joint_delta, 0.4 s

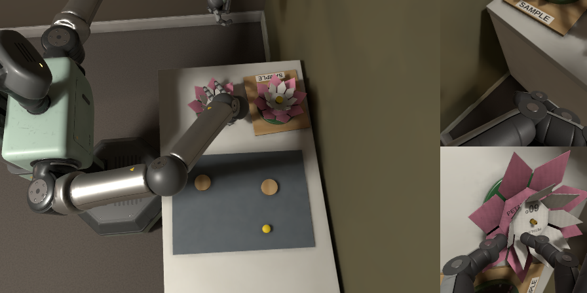R joints 113 5 -122 77 -42 42 61, 568 82 88, -15 37 -92, -38 84 40, 16, tips 0 -17 145, 23 102 129, 0 16 146, -23 103 129. L joints 82 74 -75 80 -62 18 140, 639 463 109, 50 -41 -76, -73 -67 -13, 0, tips 0 8 133, 23 39 43, 0 15 56, -23 40 39. Torso joints 597. Base. Camera 518 -446 1291, 2 31 -95, 100 -9 0

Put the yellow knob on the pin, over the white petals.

R530514503499481532488501t500500500i500500500m500500500r500499500 Lt500495499i500472479m500483468r500465480 B500500500
